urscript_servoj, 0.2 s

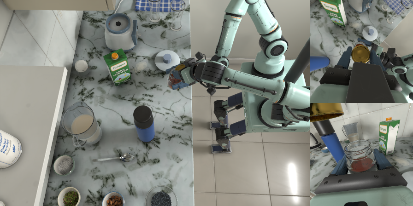R joints -7 24 29 132 17 -63 140, 430 49 144, 93 34 -10, 34 -94 0, 73. L joints -9 0 10 91 5 57 -45, 392 73 259, 36 -52 -77, -82 -57 0, 58. Torso joints 293. Camera 459 589 1092, 4 -41 -91, -100 -4 -2
servoj([-0.1150, 0.4247, 0.5135, 2.3094, 0.2979, -1.0934, 2.4416]) # right
rq_move(57) # right
servoj([-0.1632, 0.0082, 0.1730, 1.5911, 0.0929, 0.9938, -0.7824]) # left
rq_move(99) # left
set_torso([0.293])

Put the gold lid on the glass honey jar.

servoj([-0.1154, 0.4229, 0.5150, 2.3102, 0.2985, -1.0937, 2.4420]) # right
rq_move(85) # right
servoj([-0.1781, 0.0726, 0.1873, 1.6172, 0.0689, 0.8975, -0.7563]) # left
rq_move(125) # left
